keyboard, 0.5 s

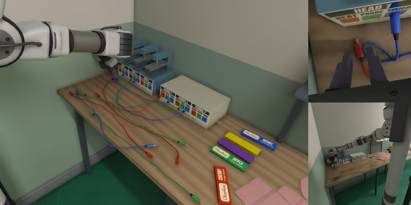R -191 594 1090, 21 93 29, 77 2 -64, 23. Base. Camera 631, 4 58 82, 100 -6 0

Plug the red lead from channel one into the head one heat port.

> a15 f2 s16 q11 l1 x8
